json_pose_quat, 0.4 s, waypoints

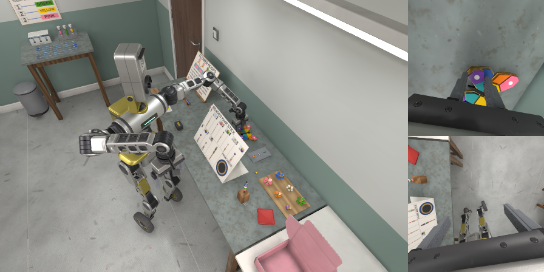R 470 -222 466, 0 0 -100, -17 -99 0, 110. L 360 578 33, 2 10 -100, 36 93 10, 33. Base. Camera 913 -583 1296, -41 55 -73, 80 60 0
{"right": {"position": [0.470, -0.222, 0.466], "rotation": [0.002, -0.996, 0.086, -0.001], "gripper": 0.110}, "left": {"position": [0.360, 0.578, 0.033], "rotation": [0.002, 0.182, 0.982, 0.050], "gripper": 0.033}, "base": [0.000, 0.000, 0.000]}

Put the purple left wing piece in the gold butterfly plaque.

{"right": {"position": [0.470, -0.222, 0.467]}, "left": {"position": [0.360, 0.574, 0.025], "rotation": [0.001, 0.183, 0.982, 0.050], "gripper": 0.026}}
